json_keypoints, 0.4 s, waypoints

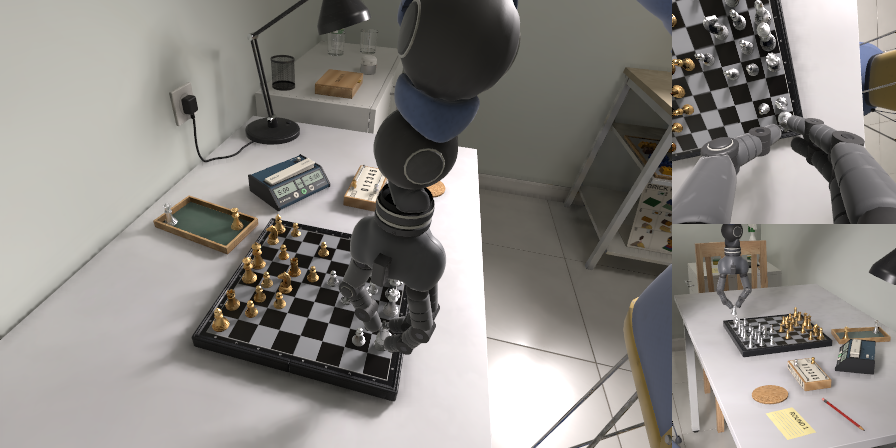R 485 4 106, 0 0 -100, -98 18 0, 10, tips 0 -16 177, 15 13 178, -15 20 178. Camera 442 338 532, 26 -74 -62, -93 -36 4
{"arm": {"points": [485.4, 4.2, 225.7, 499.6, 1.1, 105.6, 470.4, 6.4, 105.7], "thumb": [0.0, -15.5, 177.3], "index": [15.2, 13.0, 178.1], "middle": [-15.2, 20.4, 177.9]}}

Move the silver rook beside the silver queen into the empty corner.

{"arm": {"points": [484.2, 19.3, 199.3, 493.4, 17.2, 79.3, 474.1, 22.3, 79.4], "thumb": [0.0, -13.2, 175.7], "index": [15.2, 10.1, 177.3], "middle": [-15.2, 20.5, 177.9]}}
